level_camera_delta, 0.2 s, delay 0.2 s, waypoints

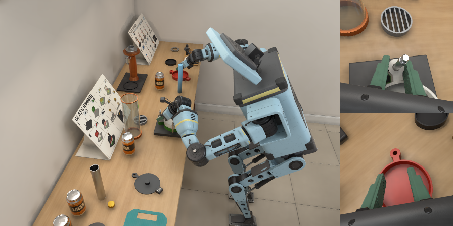R 75 1066 1840, -55 71 45, 64 1 76, 39. L -55 1076 1281, -60 74 31, 45 -1 89, 25. Base. Camera 1146, 0 63 78, 100 0 0

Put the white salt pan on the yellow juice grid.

R500499500500500500500 L500500500500499499514 B500499500
